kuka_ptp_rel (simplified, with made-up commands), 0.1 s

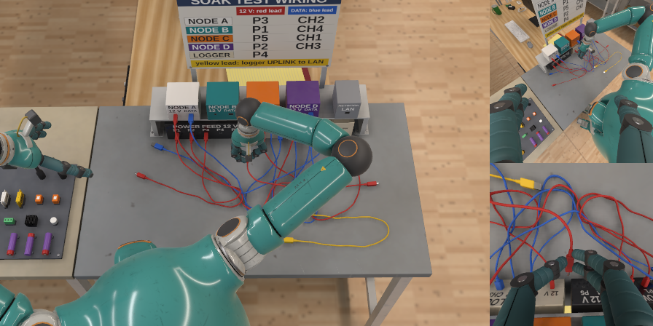R joints 59 111 -52 124 103 -73 -34, 346 -413 973, 5 1 -100, 40 92 3, 5, tips 0 -14 145, 12 9 146, -12 8 147. L joints 130 59 -37 96 -54 96 -71, 295 28 1414, 19 -60 -78, -95 -30 0, 126, tips 0 75 145, 12 -74 147, -12 -74 147. Torso joints 467. Base. Camera -440 -32 2433, 45 -22 -86, -46 -89 -2

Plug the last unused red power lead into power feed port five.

R: PTP_REL {A1 0.09, A2 -2.05, A3 0.04, A4 -1.20, A5 -1.28, A6 -0.37, A7 -0.06}
R: GRIP(0.0)
R: SET_middle({middle_x 0.0, middle_y -0.9, middle_z -0.9})
